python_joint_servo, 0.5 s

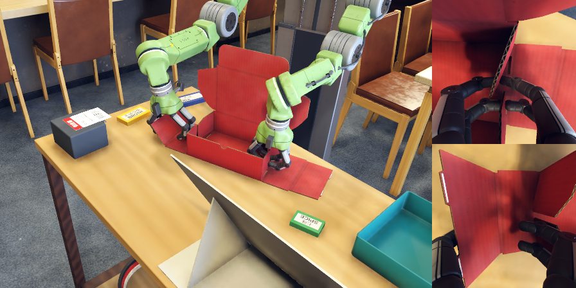R joints 3 11 32 47 147 123 43, 522 -183 16, -14 16 -98, -3 98 17, 47, tips 18 -33 132, 18 30 131, -18 31 131, -18 -31 131. L joints -7 5 28 60 142 128 58, 481 111 10, -17 -11 -98, -11 99 -10, 0, tips 18 -1 140, 18 -17 132, -18 -8 124, -18 9 123. Torso joints 756. Base. Camera 1335 441 672, -72 -42 -56, -53 85 4
right.servo_j([0.055, 0.185, 0.564, 0.824, 2.561, 2.139, 0.748])
right.gripper.move(0.047)
right.move_thumb(0.018, -0.033, 0.132)
right.move_index(0.018, 0.030, 0.131)
right.move_middle(-0.018, 0.031, 0.131)
right.move_ring(-0.018, -0.031, 0.131)
left.servo_j([-0.130, 0.093, 0.494, 1.045, 2.480, 2.240, 1.021])
left.gripper.move(0.000)
left.move_thumb(0.018, -0.001, 0.140)
left.move_index(0.018, -0.017, 0.132)
left.move_middle(-0.018, -0.008, 0.124)
left.move_ring(-0.018, 0.009, 0.123)
torso.move(0.756)
base.move(0.000, 0.000, 0.000)

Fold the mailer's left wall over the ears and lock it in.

right.servo_j([-0.018, 0.122, 0.693, 0.877, 2.470, 2.315, 0.732])
right.gripper.move(0.043)
right.move_thumb(0.018, -0.028, 0.130)
right.move_ring(-0.018, -0.030, 0.130)
left.servo_j([-0.128, 0.101, 0.485, 1.036, 2.491, 2.234, 1.021])
left.move_thumb(0.018, -0.015, 0.129)
left.move_index(0.018, -0.004, 0.127)
left.move_middle(-0.018, 0.001, 0.119)
left.move_ring(-0.018, 0.000, 0.118)
